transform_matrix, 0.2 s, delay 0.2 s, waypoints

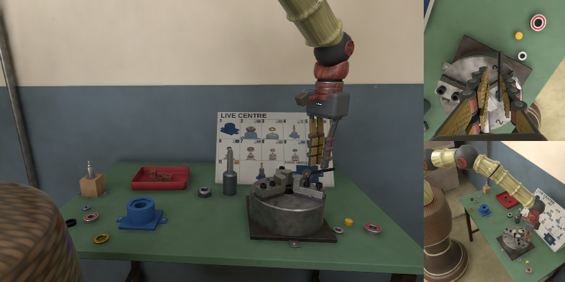R 600 -508 930, 1 0 -100, -79 -62 0, 17. Base. Camera -81 -373 1168, 93 22 -28, 23 -97 -1
matrix: 0.617 -0.787 0.006 0.600 -0.787 -0.617 -0.001 -0.508 0.004 -0.004 -1.000 0.930; gripper: 0.017
base: 0.000 0.000 0.000

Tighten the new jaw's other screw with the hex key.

matrix: 0.637 -0.771 0.005 0.596 -0.771 -0.637 0.001 -0.512 0.003 -0.004 -1.000 0.928
base: 0.000 0.000 -0.001
